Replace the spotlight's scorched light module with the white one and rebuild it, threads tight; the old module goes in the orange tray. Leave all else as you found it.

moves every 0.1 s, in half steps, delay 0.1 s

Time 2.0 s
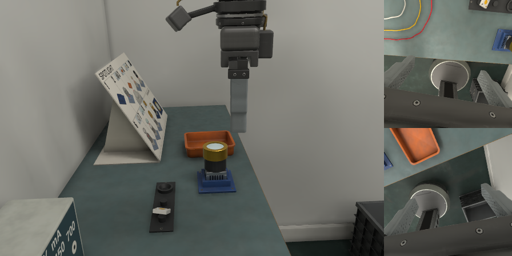C521 R543536493500600500513500599110e599454515 L515539362500600500513500599110e551456313

hold
B504500500
B515500500
B530500500
B543500500
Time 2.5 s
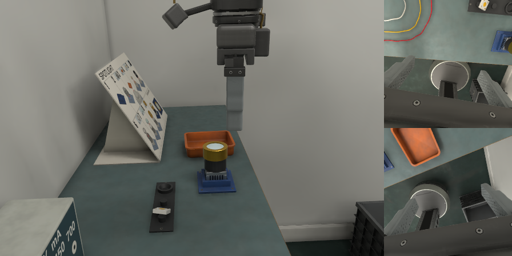C521 R538535494499600500513500599110e593454516 L511537363499600500513500599110e544456314

B552500500
B557500500
B557500500
B553500500
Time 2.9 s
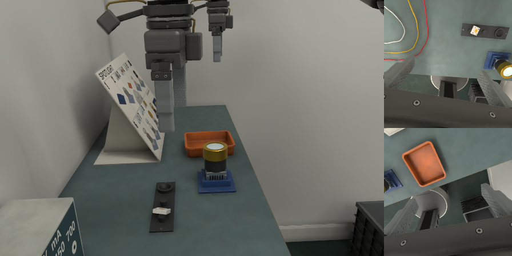C521 R513536497500600500513500599110e570454519 L485539366500600500513500599110e521456317

R506496499 L506496499 B545500500
B533500500
B519500500
hold
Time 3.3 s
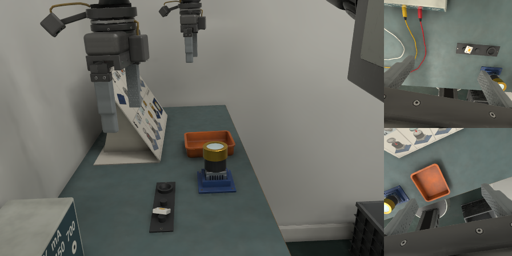C521 R497537499501600500513500599110e554454521 L469539368501600500513500599110e506456319

hold
hold
hold
hold
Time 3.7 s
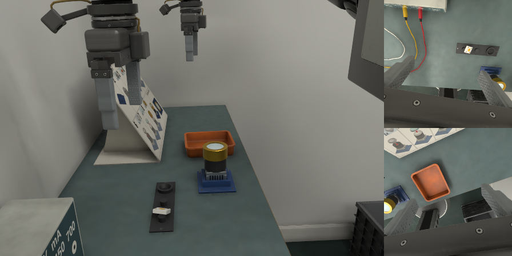C521 R499536499500600500513500599110e555454521 L471538368500600500513500599110e506456319

L503510514500536500474e504490511
L518514527500572500500e504486522
L528516537500596500500e504486530
L529518541500604500500e504490532
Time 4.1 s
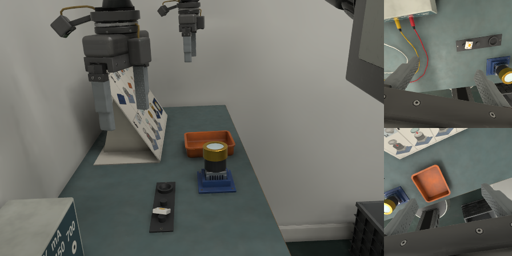C521 R498536499500600500513500599110e555454521 L473541372500600500551500586084e507454322

L525522542500608500500e505492534
L522522538500608500500e505492534
L524522538500608500500e505490536
L526520540500606500500e506492538
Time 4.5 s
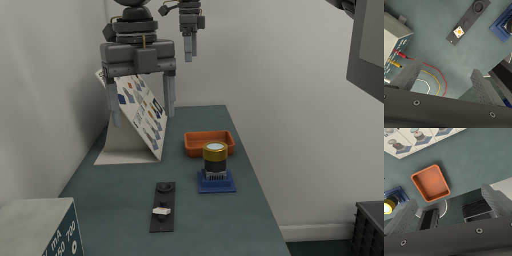C521 R498536499500600500513500599110e555454521 L478545381500600500596500526084e508452330

L529520541500608500500e506492542
L527522541500608500500e508492541
L524522540500608500500e511492543
L524522540500608500500e511494543
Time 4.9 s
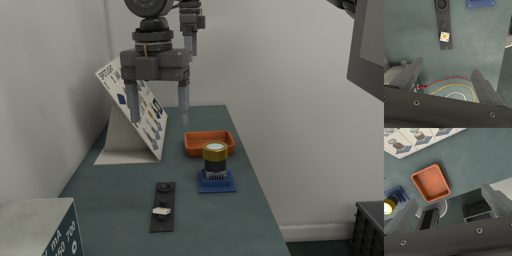C521 R498536499500600500513500599110e555454521 L484550389500600499588500453084e510451338

L524520540500608500500
L526520540500608500500
L526522540500608500500e503510534
L524522540502608500500e501514533
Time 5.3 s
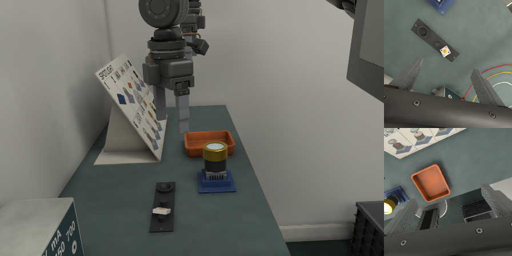C521 R498536499500600500513500599110e555454521 L489554397500600499531499405084e511451347

L524522540502608500500e498518531
L524520538500608500500e501516535
L526522540500608500500e499522533
L525522542500608500500e501522533
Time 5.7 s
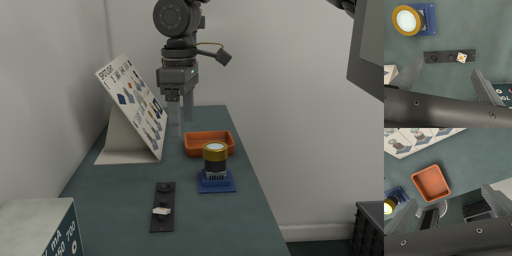C521 R498536499500600500513500599110e555454521 L494559405500600500457500410084e511455354

L525520542500608500500e501524533
L524522540500608500500e500526531
L524522540502608500500e500528531
L526522540502610500500e502526532
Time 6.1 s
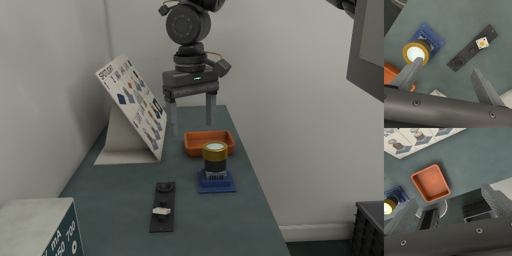C521 R498536499500600500513500599110e555454521 L499563414500600500406500465084e511460361

L526520540500608500500e503526534
L526520540500608502500e503530534
L524522540500610500500e505530534
L524522540500606500500e507528533
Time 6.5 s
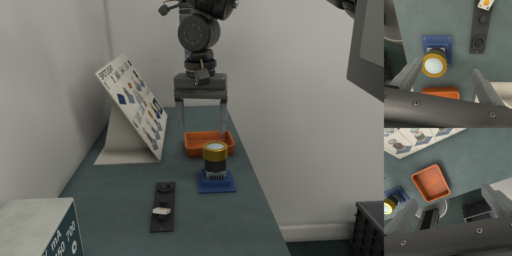C521 R498536499500600500513500599110e555454521 L504568422500600500408500540084e512466368

L521518534500592500500e506526529
L518514527500574500500e507520525
L511508514500544500500e507506513
hold
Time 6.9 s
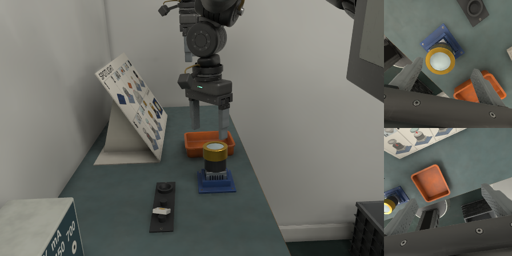C521 R498536499500600500513500599110e555454521 L508571427500600500440500580084e514470373

hold
hold
hold
L505514495500506500486e491516494
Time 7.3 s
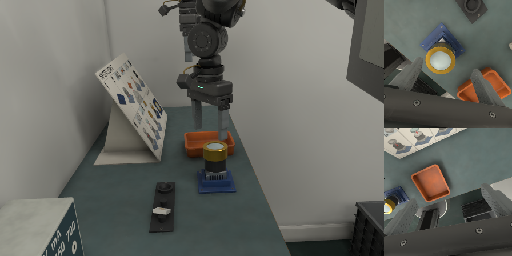C521 R498536499500600500513500599110e555454521 L508571427500600500441500581084e514469373

L512530489500514500500e483530489
L516546487500520500500e482542491
L512556489500524500500e482552493
L509556492500522500500e488552500
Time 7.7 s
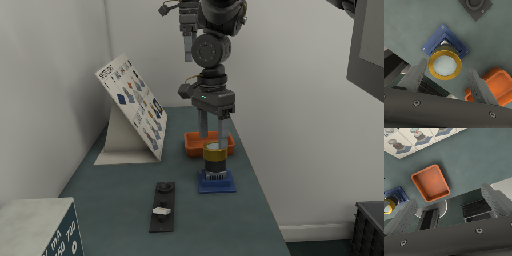C521 R498536499500600500513500599110e555454521 L510579425500600500452500588070e511477372

L504550497500516500500
L500538500500510500500
L500530500e496530503
L500516500e496524499
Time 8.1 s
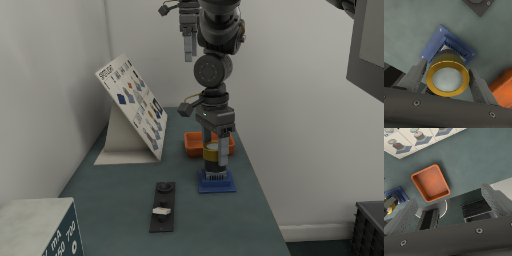C521 R498536499500600500513500599110e555454521 L511587425500600500459500591070e510485373

Le498510498
hold
L502498500500500500460
L502498500500500500460
